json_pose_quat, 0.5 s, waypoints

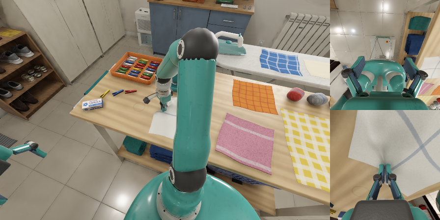R 260 -526 15, 0 -1 -100, -79 62 -1, 2. L 437 -31 268, 0 0 -100, 0 -100 0, 96. Camera 86 -69 641, 21 -57 -79, -94 -34 0
{"right": {"position": [0.260, -0.526, 0.015], "rotation": [0.000, -0.437, 0.900, -0.004], "gripper": 0.002}, "left": {"position": [0.437, -0.031, 0.268], "rotation": [0.000, 1.000, 0.000, 0.000], "gripper": 0.096}}

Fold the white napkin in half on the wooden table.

{"right": {"position": [0.245, -0.528, 0.047], "rotation": [0.117, -0.451, 0.878, 0.108], "gripper": 0.000}, "left": {"position": [0.438, -0.032, 0.268]}}
